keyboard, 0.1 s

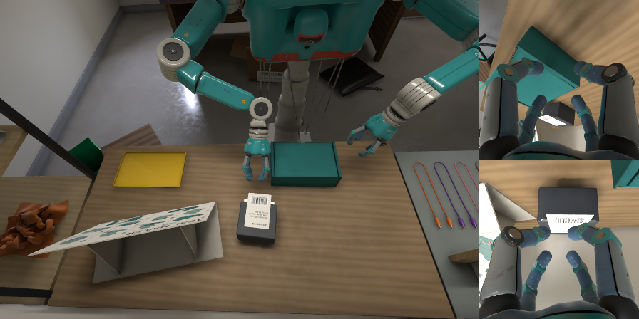R 2 679 348, -10 70 -71, 64 -50 -59, 33, tips 0 -24 123, 23 0 123, 0 23 123, -23 0 123. L 347 661 441, -34 94 -4, 93 33 -15, 52, tips 0 32 123, 32 0 123, 0 -33 123, -32 0 123. Base. Camera 810, -6 85 52, 100 7 0

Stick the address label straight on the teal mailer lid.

R> a1 f6 s3
